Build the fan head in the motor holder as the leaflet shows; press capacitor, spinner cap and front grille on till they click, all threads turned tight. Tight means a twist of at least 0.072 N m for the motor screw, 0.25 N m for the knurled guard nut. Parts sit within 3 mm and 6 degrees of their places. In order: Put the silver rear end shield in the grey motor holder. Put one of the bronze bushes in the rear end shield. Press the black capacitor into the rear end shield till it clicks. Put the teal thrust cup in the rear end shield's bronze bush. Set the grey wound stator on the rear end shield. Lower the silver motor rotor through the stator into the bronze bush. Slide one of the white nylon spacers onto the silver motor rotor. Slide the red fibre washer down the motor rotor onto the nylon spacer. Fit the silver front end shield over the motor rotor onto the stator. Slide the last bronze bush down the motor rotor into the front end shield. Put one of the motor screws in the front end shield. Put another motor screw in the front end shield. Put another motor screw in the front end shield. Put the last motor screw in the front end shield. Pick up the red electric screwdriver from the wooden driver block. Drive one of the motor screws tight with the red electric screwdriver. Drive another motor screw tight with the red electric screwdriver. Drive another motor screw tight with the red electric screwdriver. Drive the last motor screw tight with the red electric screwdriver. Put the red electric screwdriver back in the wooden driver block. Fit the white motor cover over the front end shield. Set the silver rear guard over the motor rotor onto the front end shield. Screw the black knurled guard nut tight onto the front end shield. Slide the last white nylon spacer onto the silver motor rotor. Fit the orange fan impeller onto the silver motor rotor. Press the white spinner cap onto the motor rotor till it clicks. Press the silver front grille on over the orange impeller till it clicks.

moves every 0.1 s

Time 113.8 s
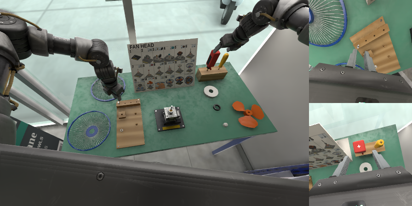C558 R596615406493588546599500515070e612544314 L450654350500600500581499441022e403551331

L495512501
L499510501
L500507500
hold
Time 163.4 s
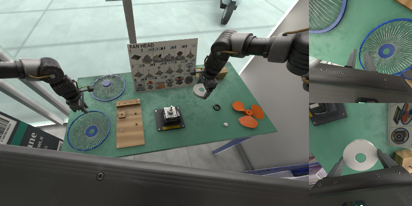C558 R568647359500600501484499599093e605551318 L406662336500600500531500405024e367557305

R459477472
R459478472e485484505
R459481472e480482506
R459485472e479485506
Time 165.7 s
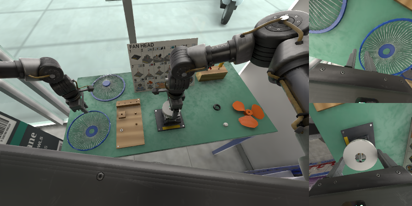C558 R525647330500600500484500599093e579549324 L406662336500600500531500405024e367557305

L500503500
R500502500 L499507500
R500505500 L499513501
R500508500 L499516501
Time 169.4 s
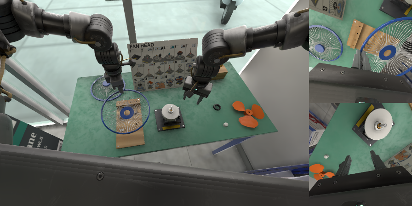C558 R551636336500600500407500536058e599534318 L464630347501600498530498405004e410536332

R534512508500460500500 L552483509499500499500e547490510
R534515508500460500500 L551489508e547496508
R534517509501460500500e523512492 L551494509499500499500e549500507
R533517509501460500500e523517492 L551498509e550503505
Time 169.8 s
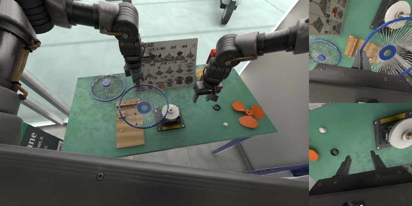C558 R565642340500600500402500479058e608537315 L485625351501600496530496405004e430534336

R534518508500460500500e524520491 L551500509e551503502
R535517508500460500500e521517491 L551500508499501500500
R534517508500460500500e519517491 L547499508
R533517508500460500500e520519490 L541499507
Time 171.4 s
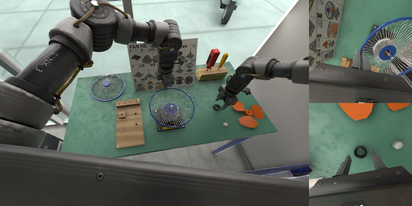C558 R602669349499600500516500401058e623559307 L516639357502600495530495405004e464545335

R500500500
hold
hold
L500499499
hold
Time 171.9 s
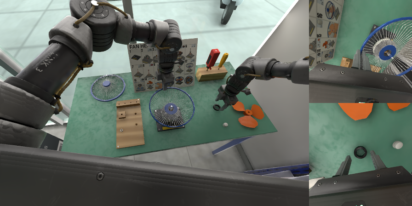C558 R602669349500600500516500401058e623559307 L516638357502600495530495405004e464545335

hold
R499503500 L500501500498500500500
R499508500 L500504499497500499500
R499514500 L500508499496500499500
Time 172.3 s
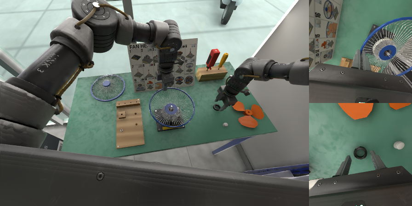C558 R602671349500600500515500401058e623561307 L516640356502600493530492405004e465546335

R499517501 L500510499
R499514500 L500510499498500500500
R500508500 L500509499
L500508499
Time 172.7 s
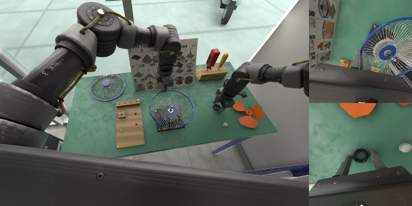C558 R601676350500600500516500401058e621565308 L516644356502599490530490405004e466549334

R500501499 L500507499
R500500500 L500505500
L500503500
L500502500
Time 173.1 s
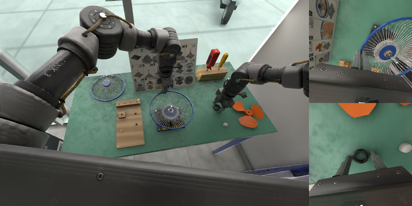C558 R601676350500600500516500401058e621565308 L517646356502599490530490405004e466551334

hold
hold
hold
R499500500500500499460 L500500500500500500516
R500500500500500499460
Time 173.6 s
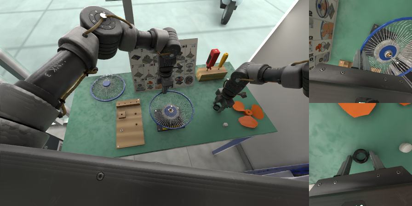C558 R601676350500600500516500401047e620565308 L517646356502600490530490405005e466551334

R500500500500500500460
R500500499500500500490
R500500499500500500490
R500500500500500500490
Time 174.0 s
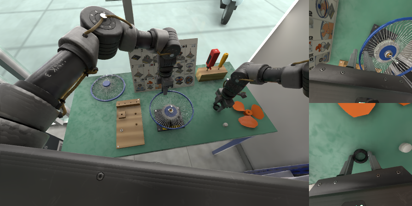C558 R601676350500600500516500401043e620565308 L517646356502599490530490405020e466552334

R500497500 L500497499
R499491500 L500492499
R499483500 L499488500
R498475499500499500500 L499486500
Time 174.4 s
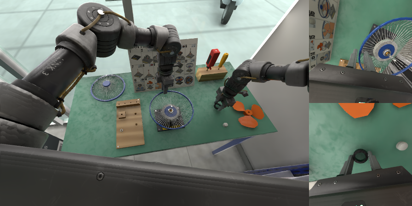C558 R601672349500600500516500401043e621562308 L516643356502599490530490405020e466550334

R494469498500498500500 L496489497500500500509
R487466496500496500500 L492495493
R477466494499493500500 L483499487500501500500
R467466492499491500500 L475500481501502500500
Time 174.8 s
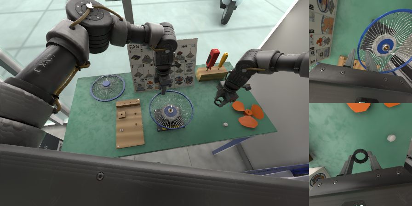C558 R594658348500600500523500403043e623553307 L512641352502600491529490405029e460547336

R459466490499489500500 L466500475502503500500e459492507
R454467489500487500500 L459500470502503500500
R452469488500486500500 L455499466502503500500
R452472487499486500500 L455500465502503500500
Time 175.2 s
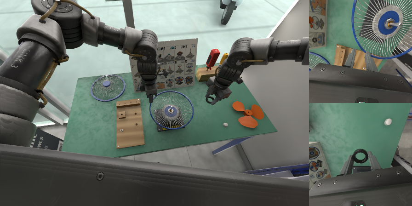C558 R576645343500600501541500409043e618544311 L495641340502600494525494403029e442545338

R452477488499486500500 L455502465501503500500
R451483488500485500500 L454506465501503501500
R451488488500485500500 L455511465501503501500
R451491487500486501500 L456518466502503501500e469512495
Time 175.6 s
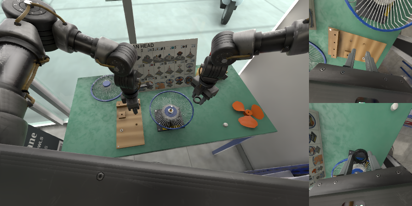C558 R556638338500600500559500419043e606538316 L477644325501600497521497402029e424547337

R452493487499486501500e463491512 L458523468502503501500e471516496
R451494487499485500500e460491512 L460527469501503501500e471522493
R453495489500486500500 L466527474501503500500
R456499489500488500500 L472530478501502500500
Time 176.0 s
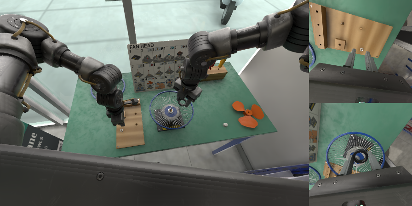C558 R536636333500600500574500433043e589536321 L461655313501600499517499401029e413556334

R464499491500490500500 L481528486
R473500493500492501500 L490528492500501501500
R483502495500494501500 L497524496
R492505498 L500517499
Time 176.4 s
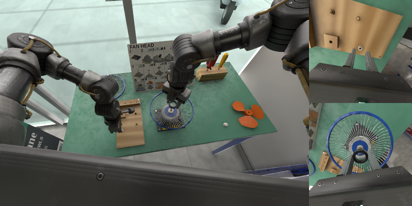C558 R525636330500600500581500441043e579536323 L457666310500600500516500401029e408566332

R497512499500499500500 L500510500
R499522500
R499526500
R500522500
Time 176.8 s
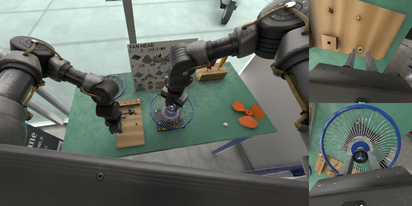C558 R525645330500600500581500441043e577542324 L457668310500600500515500401029e408568331

R501514500
hold
hold
hold
hold
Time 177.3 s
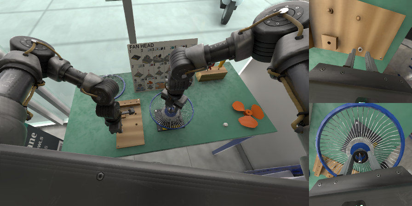C558 R525647330500600500581500441043e576545324 L457668310500600500516500401029e408568332

R500500500
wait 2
R500501500
R500502500
R500504499
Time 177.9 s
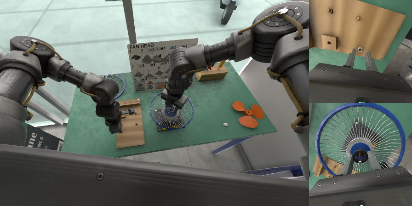C558 R525648330500600500581500441043e576545324 L457668310500600500516500401029e408568331

R500506499
R500506500
R500505500
hold
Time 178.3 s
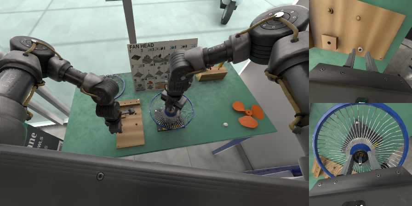C558 R525650330500600500581500441043e576547324 L457668310500600500516500401029e408568331

hold
hold
R500500500500523500500
R500500500500547500500
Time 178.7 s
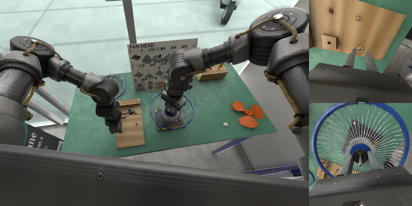C558 R525650330500600500567500426043e576548324 L457668310500600500516500401029e408568331

R500501499500559500500
R500501499500560500500
R500501499500559500500e504510500 Le500500500
R500501499500559500500
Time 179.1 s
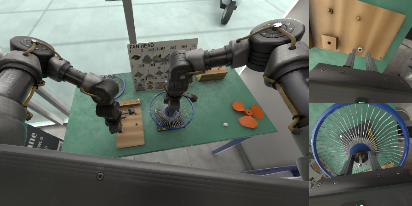C558 R525650330500600500487500401043e578553324 L457668310500600500516500401029e408568331

R500501499500559500500
R500501499500559500500e501507500
R500501499500560500500e500502500
R500501499500559500500
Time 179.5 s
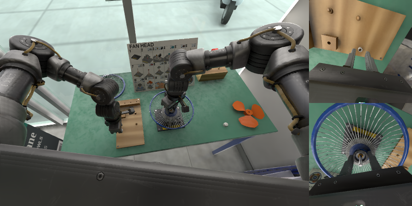C558 R525650330500600500417500444043e579555324 L457667310500600500516500401029e408568331

R500501499500560500500e499498500
R500500499499560500500
R500501499500560500500e499498500
R500500499500560500500e500498500
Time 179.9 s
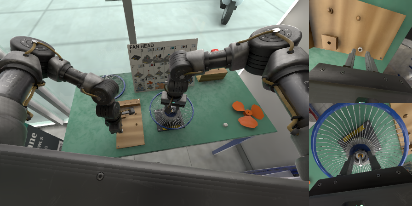C558 R525651330500600500403500526043e579556324 L457668310500600500516500401029e408569331

R500501499500559500500
R500501499499559500500e500500500
R500500499499559500500e500500500
R500501499500559500500e500501500
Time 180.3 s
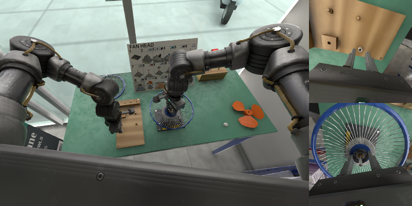C558 R525650330500600500456500590043e579556324 L457668310500600500516500401029e408568331

R500500499500560500500e500499500
R500500499500560500500
R500500499500560500500e500500500
R500500499500559500500e499498500
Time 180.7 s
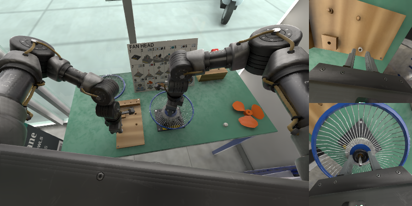C558 R525651330500600500540500592043e579556324 L457668310500600500515500401029e408568331

R500500499500559500500
R500500500500555500500e500505500
R500500500500536500500
R500500500500514500500
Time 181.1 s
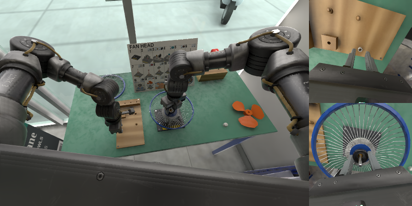C558 R525651330500600500586500551043e580557324 L457668310500600500515500401029e408568331

hold
hold
R500500500500500500510
R500500500500500500509
hold
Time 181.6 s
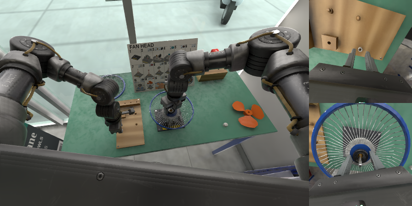C558 R525651330500600500586500550053e580558324 L457668310500600500516500401029e408568331

hold
R500500499500487500500e497495501
R500500499500464500500
R500500500500447500500
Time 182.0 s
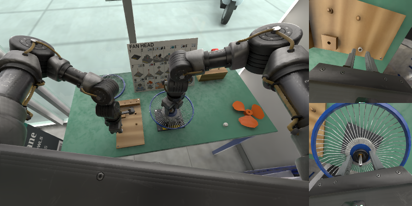C558 R525650330500600500573500569052e579555324 L457667310500600500516500401029e408568331

R500499500500441500500e495487501
R500500500500440500500
R500500500500439500500e494485501
R500500500500439500500
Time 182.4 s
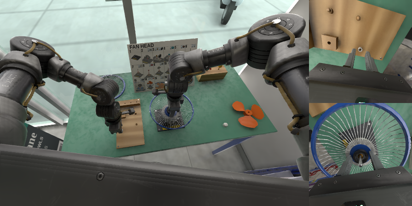C558 R525651330500600500485500599052e577551324 L457668310500600500516500401029e408569331

R500499500500440500500
R501500500500440500500e494485500
R500500500500440500500
R500499499500440500500
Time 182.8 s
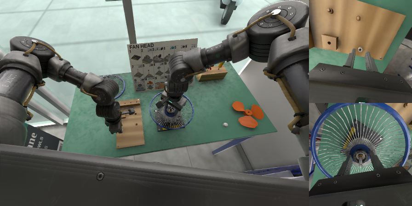C558 R525651330500600500415500553052e574545324 L457668310500600500515500401029e408569331

R500499499500439500500
R500500500500439500500e491486499
R500500500500440500500
R500499500500440500500e496495499
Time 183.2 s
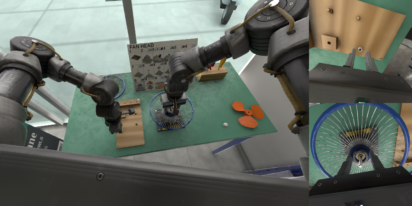C558 R525651330500600500405500468052e570540324 L457668310500600500516500401029e408569331

R500499500500440500500
R500500500500440500500e501501500
R500500500500440500500
R500501500499440500500e504504501
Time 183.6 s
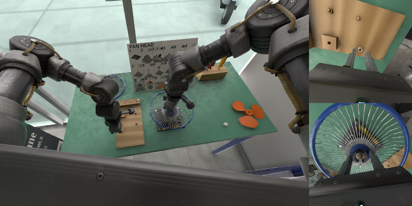C558 R525650330500600500463500407052e569539324 L457667310500600500516500401029e408568331

R500500500500440500500
R500500500500440500500e502501500
R501500500500439500500
R500500499499453500460e501500500
